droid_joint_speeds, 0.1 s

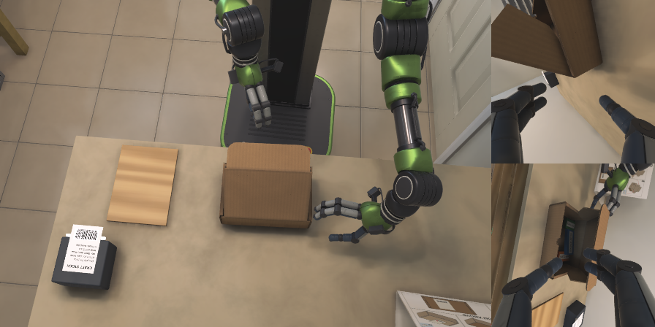R joints -30 -17 127 -3 -97 2, 431 -38 184, 72 33 -60, 53 30 80, 31, tips 0 -25 145, 12 24 147, -12 24 147. L joints 10 23 63 26 -70 -114, 650 153 105, 14 -87 -47, 37 49 -79, 79, tips 0 48 145, 12 -47 147, -12 -48 147. Torso joints 781. Base. Camera 947 14 1193, -37 -7 -93, -13 99 -2

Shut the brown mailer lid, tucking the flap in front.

[-0.69, 0.18, -0.33, -0.46, 0.41, 1.11, 0.75, 0.000, 0.000, 0.000, 0.000, 0.000, 0.000, 0.000, 0.000, 0.000, -0.21, -0.02, 0.02, -0.06, 0.09, 0.20, 0.37, 0.000, 0.000, 0.000, 0.000, 0.000, 0.000, 0.000, 0.000, 0.000, 0.000, 0.000, 0.000, 0.00]
